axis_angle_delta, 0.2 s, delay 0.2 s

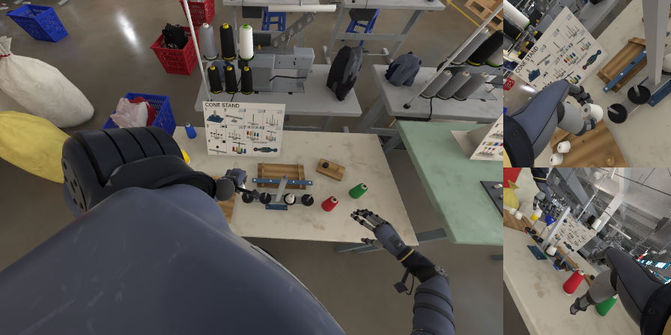R 493 -154 167, 12 59 -80, 20 77 60, 96, tips 15 -12 123, 21 106 124, 4 106 125, -13 107 122, -28 104 102. L 294 303 174, 0 0 -100, -87 -49 0, 28, tips 15 -24 124, 24 -66 126, 6 -67 125, -10 -41 57, -22 -42 52. Base. Head 44 60. Camera 98 47 889, 36 35 -87, 70 -72 0

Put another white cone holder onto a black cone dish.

right position: 0.0 0.0 0.0; thumb: 0.0 0.0 0.0; ring: 0.0 0.0 0.0
left position: 5.6 -6.8 1.0; rotation: -0.04 0.00 -1.00 7.8; gripper: 1.3; thumb: 0.1 -1.2 -0.3; index: -0.1 0.7 -0.2; middle: 0.0 0.4 -0.2; ring: 0.0 -0.1 -0.1; little: 0.0 0.0 -0.1
base: 0.0 0.0 0.0
head: -0.1 -0.1
